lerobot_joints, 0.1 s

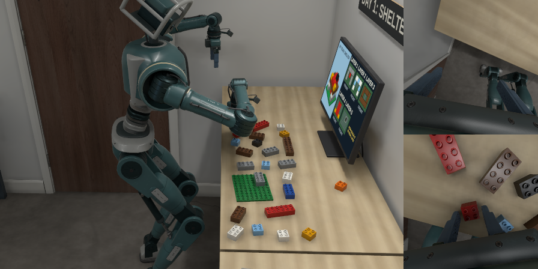R joints 67 21 -83 109 -110 96 62, 370 -28 29, 0 0 -100, 38 -92 0, 44. L joints 100 89 -83 120 98 -104 33, 332 398 202, 1 0 -100, 0 -100 0, 110. Torso joints 352. Base. Camera 3 -1720 934, 11 87 -47, 99 -13 -1
{"right_j1.pos": 67.5, "right_j2.pos": 21.4, "right_j3.pos": -82.7, "right_j4.pos": 108.7, "right_j5.pos": -110.4, "right_j6.pos": 95.6, "right_j7.pos": 62.4, "right_grip.pos": 40, "left_j1.pos": 99.8, "left_j2.pos": 88.8, "left_j3.pos": -83.2, "left_j4.pos": 120.4, "left_j5.pos": 98.5, "left_j6.pos": -103.9, "left_j7.pos": 32.7, "left_grip.pos": 100, "t1.pos": 351.7, "forward.pos": 0.0, "left.pos": 0.0, "turn_left.pos": 0.0}

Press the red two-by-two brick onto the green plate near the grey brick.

{"right_j1.pos": 66.7, "right_j2.pos": 21.4, "right_j3.pos": -83.3, "right_j4.pos": 108.3, "right_j5.pos": -111.5, "right_j6.pos": 94.7, "right_j7.pos": 62.2, "right_grip.pos": 40, "left_j1.pos": 99.8, "left_j2.pos": 88.8, "left_j3.pos": -83.2, "left_j4.pos": 120.4, "left_j5.pos": 98.4, "left_j6.pos": -103.9, "left_j7.pos": 32.7, "left_grip.pos": 100, "t1.pos": 351.7, "forward.pos": -0.1, "left.pos": 0.0, "turn_left.pos": 0.0}
